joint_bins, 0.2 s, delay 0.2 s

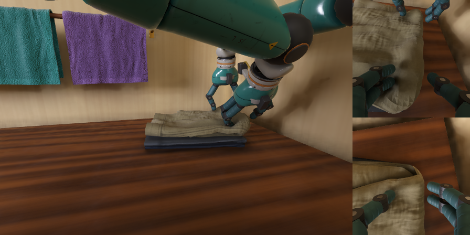R joints 101 58 -70 52 -103 77 -60, 711 -387 854, 24 -17 -96, -24 -97 11, 51, tips 0 -34 146, 12 33 147, -12 34 147. L joints 118 -13 -82 44 -132 61 -4, 545 -337 854, 64 -29 -71, -24 -95 17, 51, tips 0 34 145, 12 -33 146, -12 -34 146. Torso joints 396. Base. Head -18 15. Camera 186 -29 970, 92 -30 -26, -31 -95 0

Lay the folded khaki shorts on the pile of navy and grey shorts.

128 132 128 132 128 128 128 102 128 128 128 128 128 128 128 128 128 129 128 129 130 125 126 133 101 128 128 128 128 128 128 128 128 128 128 128 128 128 128 128
